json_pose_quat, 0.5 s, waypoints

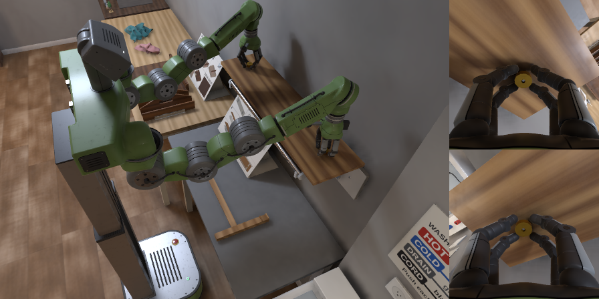R 688 -299 1333, 4 -1 -100, 45 89 1, 19, tips 18 -17 147, 18 17 146, -18 17 146, -18 -17 146. L 688 300 1330, 4 1 -100, -68 74 -2, 18, tips 18 17 147, 18 -17 147, -18 -18 147, -18 17 147. Base. Camera 67 -849 2144, 27 62 -74, 92 -39 0
{"right": {"position": [0.688, -0.299, 1.333], "rotation": [0.019, 0.231, 0.973, 0.002], "gripper": 0.019, "thumb": [0.018, -0.017, 0.147], "index": [0.018, 0.017, 0.146], "middle": [-0.018, 0.017, 0.146], "ring": [-0.018, -0.017, 0.146]}, "left": {"position": [0.688, 0.300, 1.330], "rotation": [0.019, -0.364, 0.931, -0.003], "gripper": 0.018, "thumb": [0.018, 0.017, 0.147], "index": [0.018, -0.017, 0.147], "middle": [-0.018, -0.018, 0.147], "ring": [-0.018, 0.017, 0.147]}, "base": [0.000, 0.000, 0.000]}

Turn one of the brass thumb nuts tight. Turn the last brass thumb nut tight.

{"right": {"rotation": [0.018, -0.336, 0.941, -0.010], "thumb": [0.018, -0.018, 0.146], "middle": [-0.018, 0.018, 0.147], "ring": [-0.018, -0.018, 0.146]}, "left": {"position": [0.688, 0.299, 1.331], "rotation": [0.012, -0.813, 0.582, -0.012], "thumb": [0.018, 0.018, 0.147], "middle": [-0.018, -0.017, 0.147], "ring": [-0.018, 0.017, 0.146]}}
